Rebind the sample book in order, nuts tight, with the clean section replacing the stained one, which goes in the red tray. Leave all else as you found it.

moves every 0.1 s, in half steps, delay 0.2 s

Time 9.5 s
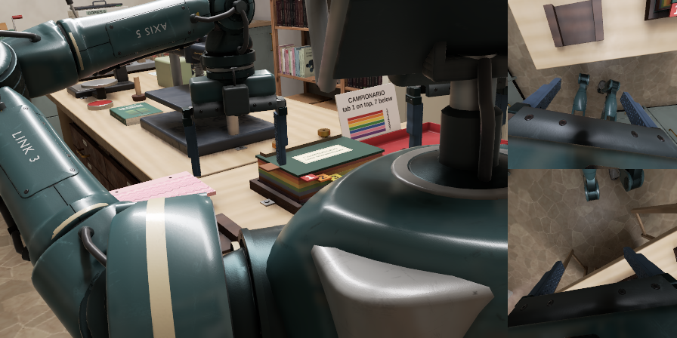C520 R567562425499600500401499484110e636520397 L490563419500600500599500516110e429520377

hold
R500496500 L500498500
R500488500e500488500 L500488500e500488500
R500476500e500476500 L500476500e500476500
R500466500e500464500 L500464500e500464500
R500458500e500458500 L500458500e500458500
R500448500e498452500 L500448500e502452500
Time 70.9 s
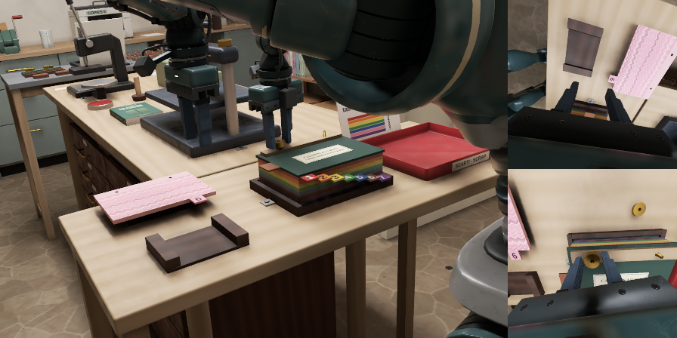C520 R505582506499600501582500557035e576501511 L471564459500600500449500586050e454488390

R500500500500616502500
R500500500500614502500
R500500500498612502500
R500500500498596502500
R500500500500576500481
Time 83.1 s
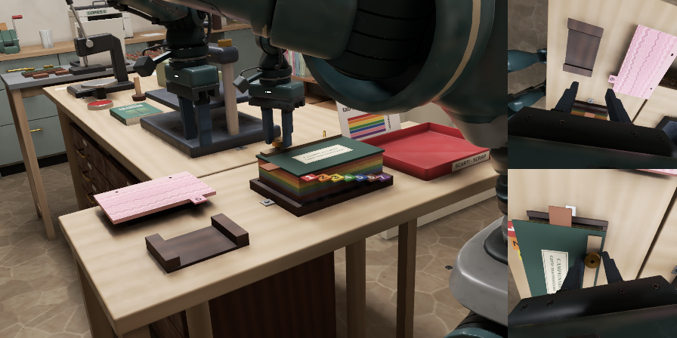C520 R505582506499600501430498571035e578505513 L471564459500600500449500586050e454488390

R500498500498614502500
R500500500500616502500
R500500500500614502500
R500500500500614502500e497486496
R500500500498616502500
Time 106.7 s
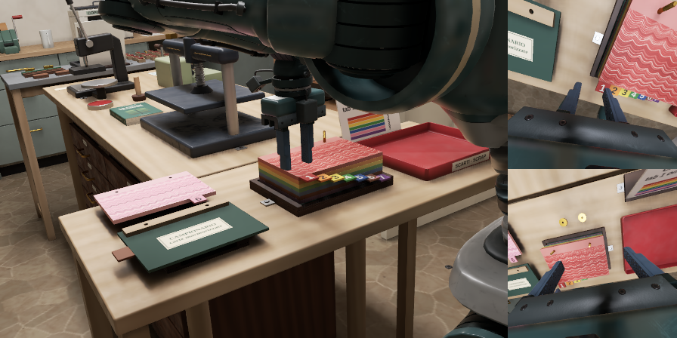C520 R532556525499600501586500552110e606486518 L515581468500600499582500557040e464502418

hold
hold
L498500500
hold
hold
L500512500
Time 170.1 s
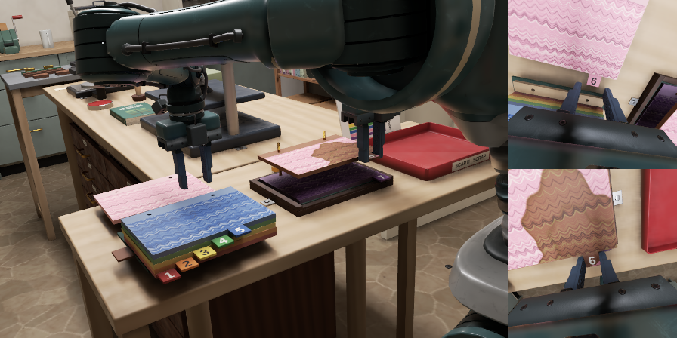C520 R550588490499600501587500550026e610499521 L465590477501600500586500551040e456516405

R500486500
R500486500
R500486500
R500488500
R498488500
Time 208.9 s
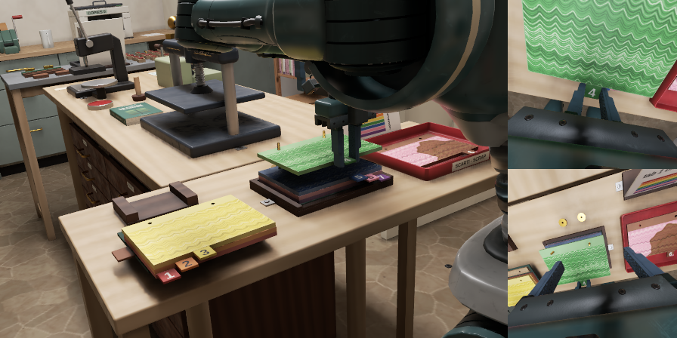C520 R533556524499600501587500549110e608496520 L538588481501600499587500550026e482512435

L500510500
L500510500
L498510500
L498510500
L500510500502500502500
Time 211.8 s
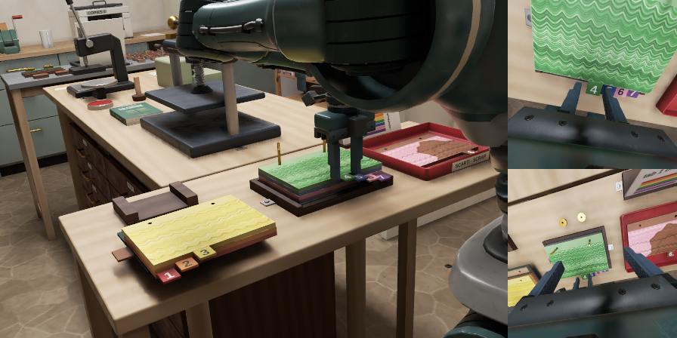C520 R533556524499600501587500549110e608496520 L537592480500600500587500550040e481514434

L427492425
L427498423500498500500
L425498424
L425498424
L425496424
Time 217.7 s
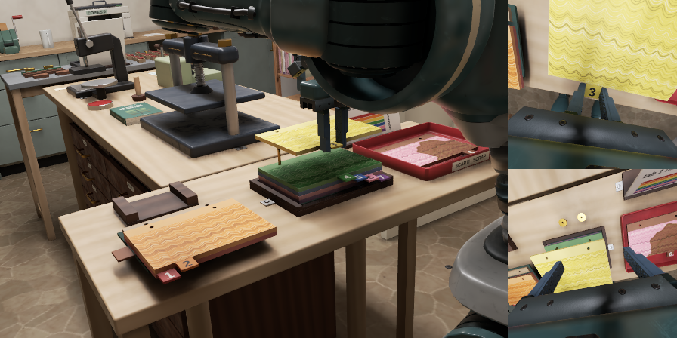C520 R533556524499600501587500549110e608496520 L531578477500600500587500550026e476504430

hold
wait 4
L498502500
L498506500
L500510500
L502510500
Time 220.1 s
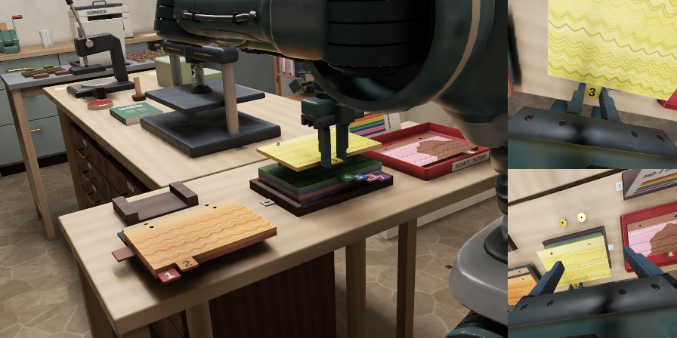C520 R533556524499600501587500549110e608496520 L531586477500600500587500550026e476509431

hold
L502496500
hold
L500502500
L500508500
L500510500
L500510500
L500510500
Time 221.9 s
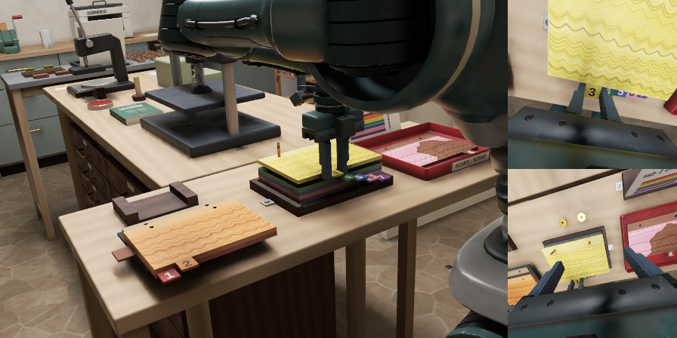C520 R533556524499600501587500549110e608496520 L531592477500600500587500550026e477512431

L500510502
L500510500
L500498500
hold
hold
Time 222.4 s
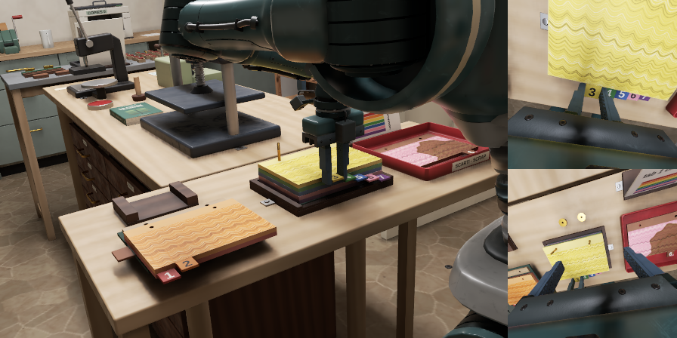C520 R533556524499600501587500549110e608496520 L531594477500600500587500550026e477514432

L500500500
hold
hold
L500500500500500500514
hold
hold
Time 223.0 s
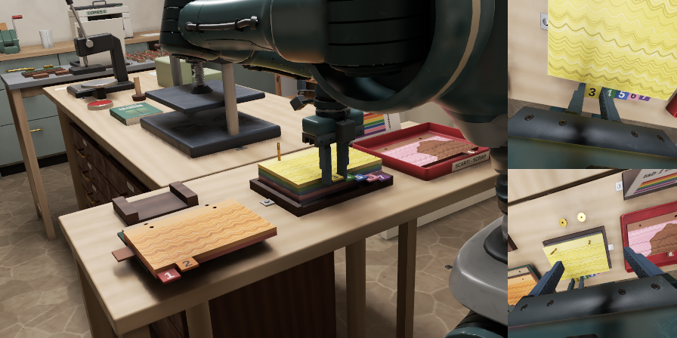C520 R533556524499600501587500549110e608496520 L531594477500600500587500550026e478514432

hold
L500498500
L497488496
L493474493
L474464475
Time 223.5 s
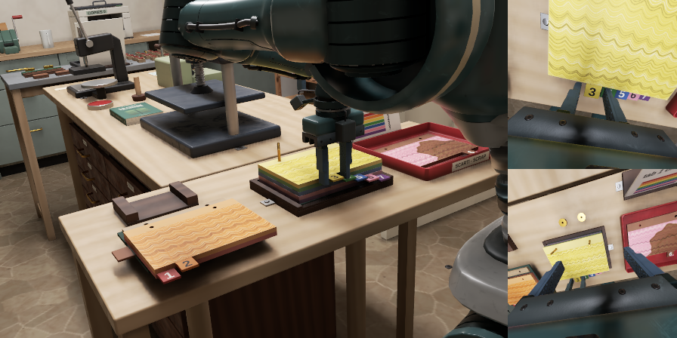C520 R533556524499600501587500549110e608496520 L531594477500600500587500550040e478513432

L451464452
L434478433
L427492425
L427500423
L427500425500498500500
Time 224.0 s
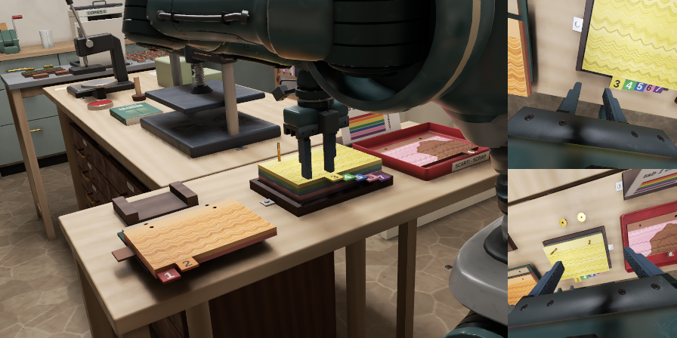C520 R533556524499600501587500549110e608496520 L521586466500600500587500550040e468508423

L425502424
L424502422e456484403
L425502424e464484400
L425500426
L425500424498498500500
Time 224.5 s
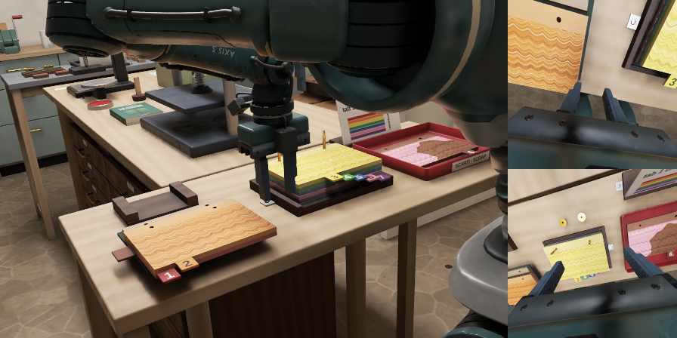C520 R533556524499600501587500549110e608496520 L502587446501600501586499551040e453505398

L424500422
L426502421
L424502422498498502500
L427500423
L431500427
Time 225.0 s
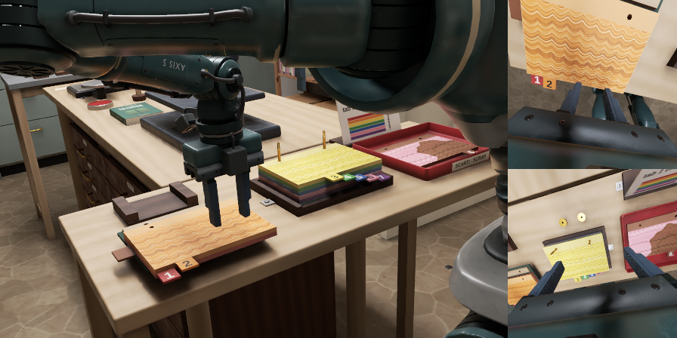C520 R533556524499600501587500549110e608496520 L483587426501600501586499551040e448505368

L448500445
L464500463498500500500
L481500482
hold
hold
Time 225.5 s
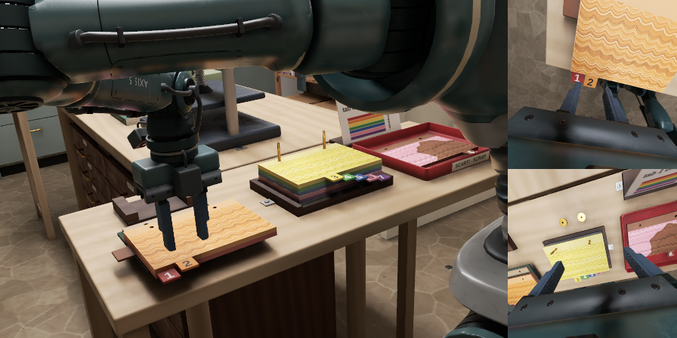C520 R533556524499600501587500549110e608496520 L469587412501600500586499552040e453507343

L500500500
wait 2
L500512500
L500526502
L500536502500502500500
L500538502
L500534500
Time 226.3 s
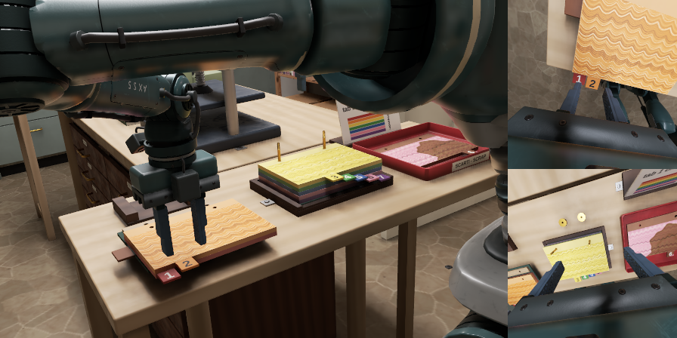C520 R533556524499600501587500549110e608496520 L469589412500600500585500552040e453508343

L500526500
L500514500
hold
hold
L500500500500500500460
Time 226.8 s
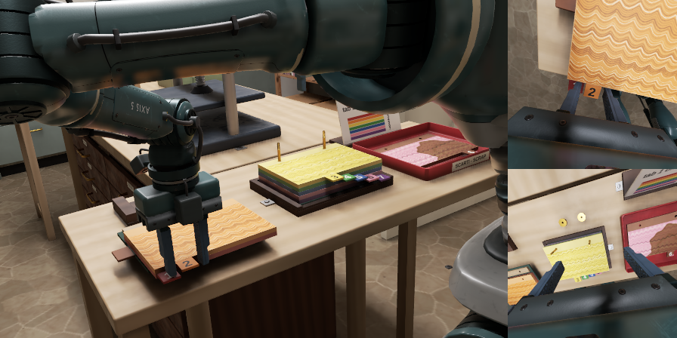C520 R533556524499600501587500549110e608496520 L469597412501600500586499551040e452510346

hold
hold
hold
hold
hold
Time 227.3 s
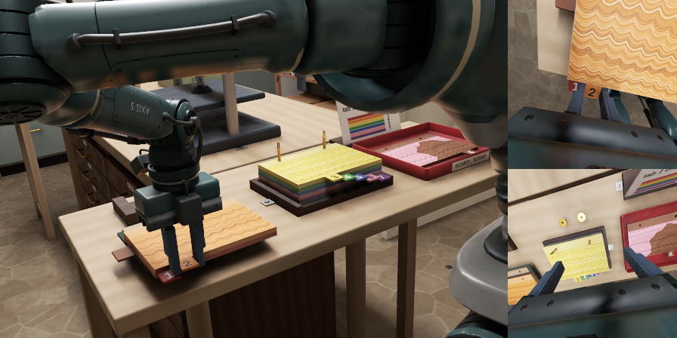C520 R533556524499600501587500549110e608496520 L469597412501600500586500551027e452510346

L505484503
L512470512
L534458538
L555458563
L570464579502502500500
L574472583
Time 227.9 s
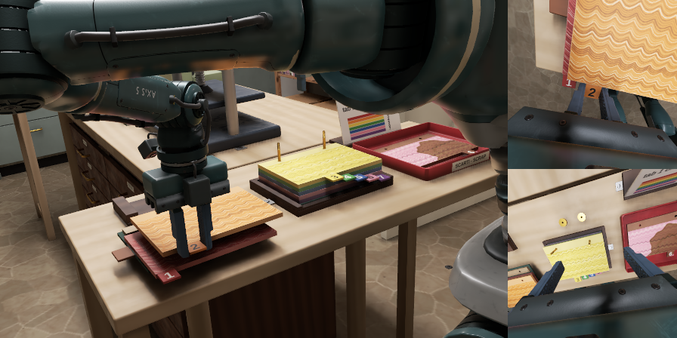C520 R533556524499600501587500549110e608496520 L473591417500600499586500551027e451509349

L576476582
L578474582e504486617
L576474584e514486615
L576474584e521486610
L576476582e531490607
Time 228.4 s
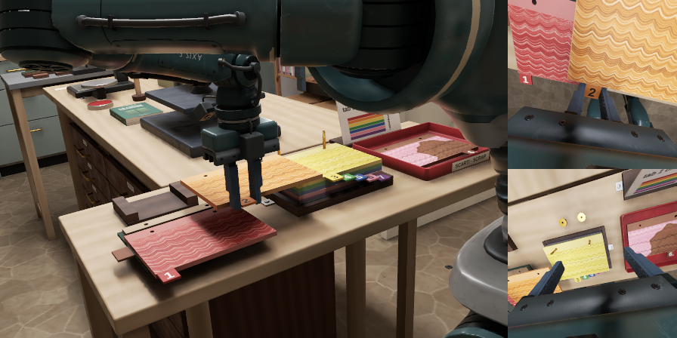C520 R533556524499600501587500549110e608496520 L493583438500600499586501551026e449506379

L576476580504502499500e538492600
L576476580e546492595
L574474583
L569480577
L562486568502500498500
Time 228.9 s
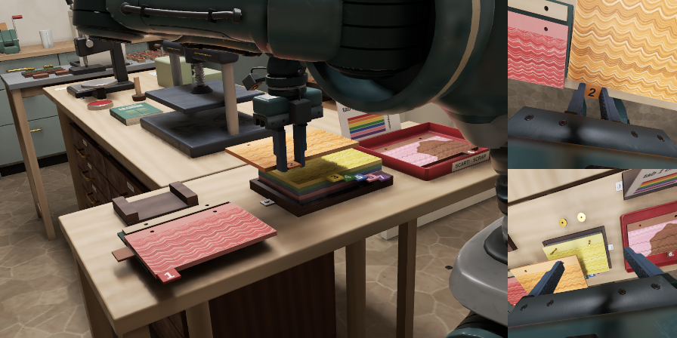C520 R533556524499600501587500549110e608496520 L512578459500600499587501550026e458503408

L547498548
L529510532
L514520516
L505522507
L503514504
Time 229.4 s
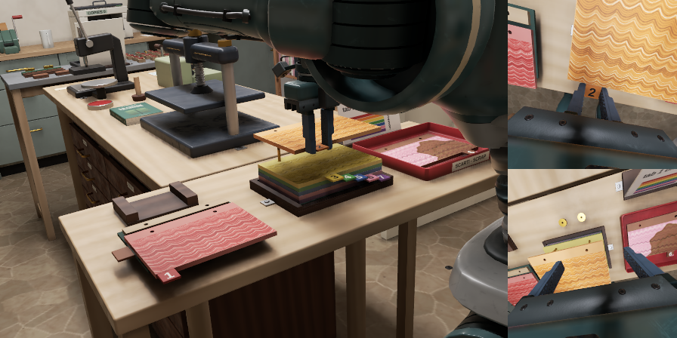C520 R533556524499600501587500549110e608496520 L524577473501600499587500550026e469504424

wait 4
L500498500502500500500
hold
L500500502
L500506502
L500510502
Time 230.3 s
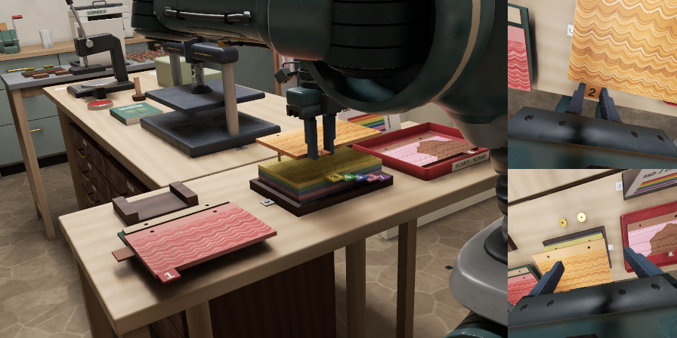C520 R533556524499600501587500549110e608496520 L525579473501600500587500550026e470506425

L500512500
L500510500
L500510500
L500510502
L500510500
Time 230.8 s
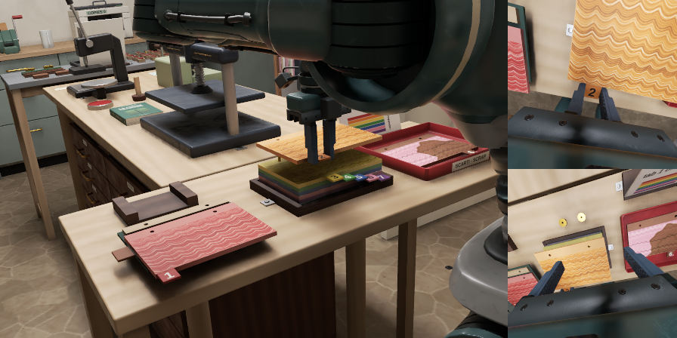C520 R533556524499600501587500549110e608496520 L525582474501600500587500550026e470507425

L500510500
L500510500
L500510502
L500510500
L500510500
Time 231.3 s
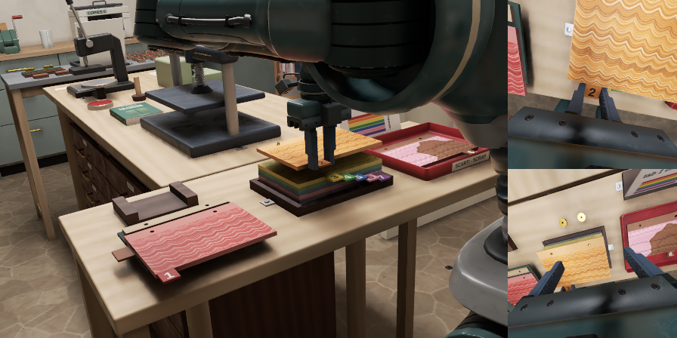C520 R533556524499600501587500549110e608496520 L525585474501600500587499550026e471509426

L500510500
L500510500
L500510500
L500510500
L500510502
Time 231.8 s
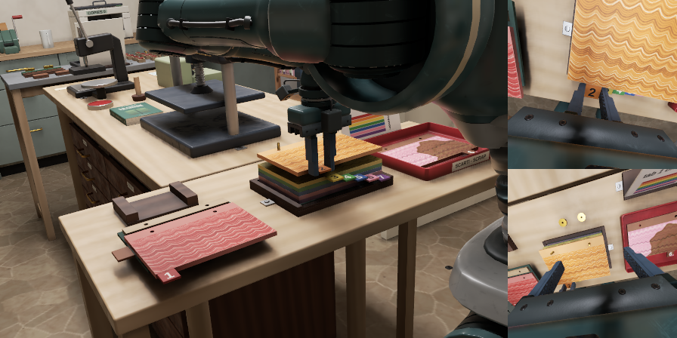C520 R533556524499600501587500549110e608496520 L525588474501600500587500550026e471511426

L500510502
L500510500
L500510500
L500510500
L500508500
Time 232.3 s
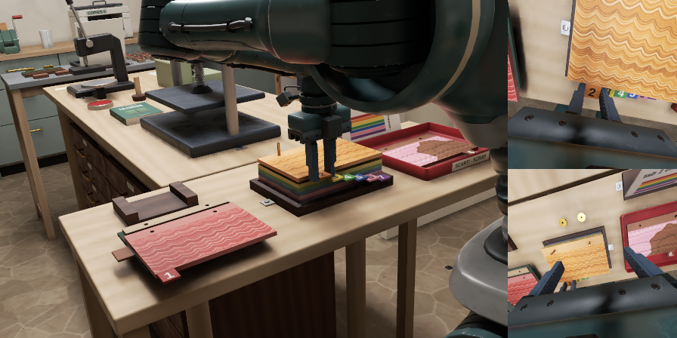C520 R533556524499600501587500549110e608496520 L525591474501600500587499550026e471512426

L500498500
L500498500
hold
hold
hold
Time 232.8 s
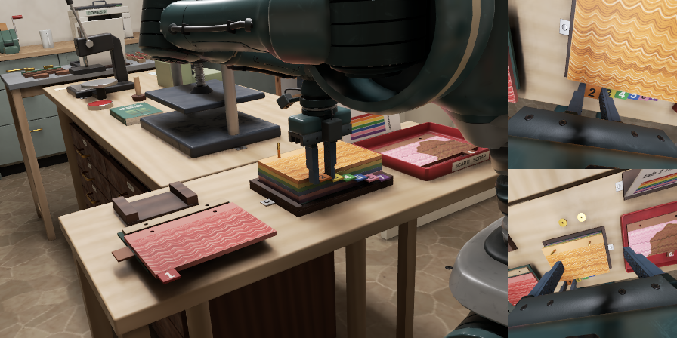C520 R533556524499600501587500549110e608497520 L525592474501600500587499550027e471513426

hold
L500500500500500500514
hold
L500500500
hold
L500498500
L498486498
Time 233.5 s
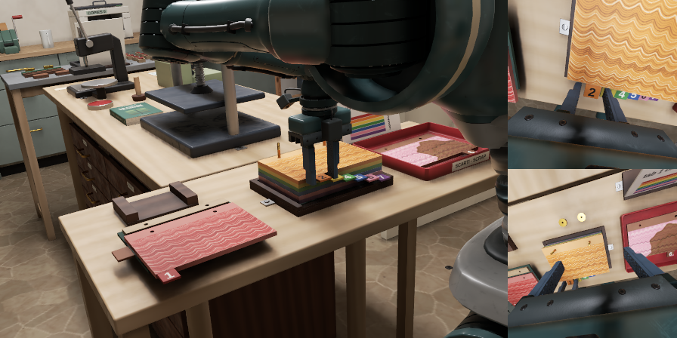C520 R533556524499600501587500549110e608496520 L525592474501600500587500550040e472513426

L491472491
L472466470
L450470448
L434484434
L427498427500500502500
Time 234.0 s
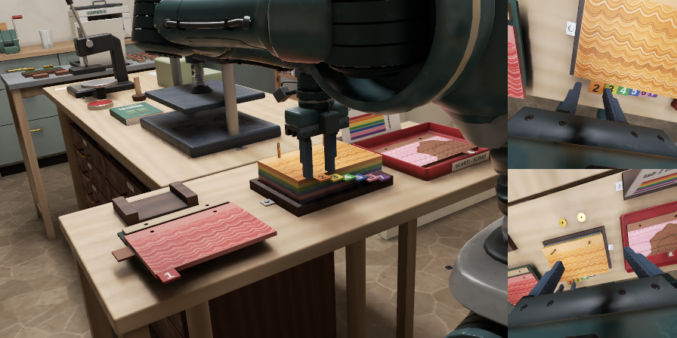C520 R533556524499600501587500549110e608496520 L523587471501600500587500550040e468510423

L425504424
L425506424
L425506424e458492399
L427506423e465492396
L426504421e472496389
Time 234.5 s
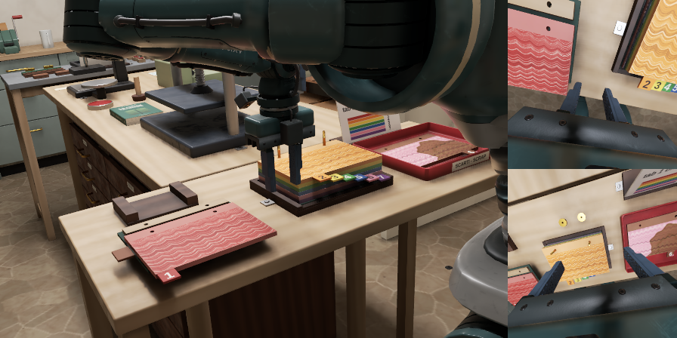C520 R533556524499600501587500549110e608497520 L504586452500600501587499550040e454507401

L427506423498498500500e480498388
L424506422e490498386
L425506424
L424506422
L426506421
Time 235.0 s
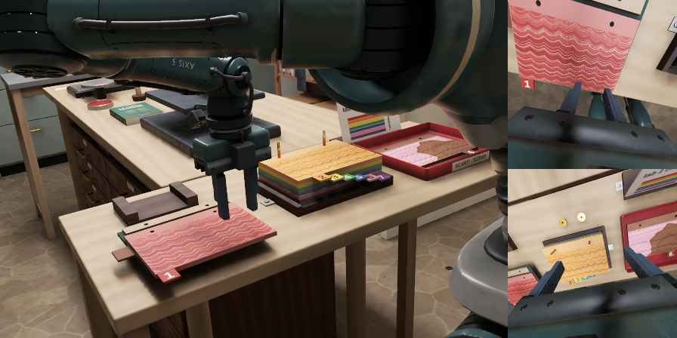C520 R533556524499600501587500549110e608497520 L486587432501600500586499551040e448506372

L427504423
L434504431
L448504447
L467502464
L484500484
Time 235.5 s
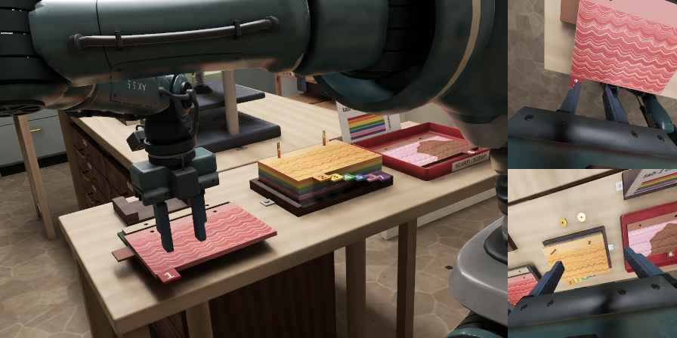C520 R533556524499600501587500549110e608496520 L467588413501600501586499551040e453509343

L493500495
hold
hold
hold
hold
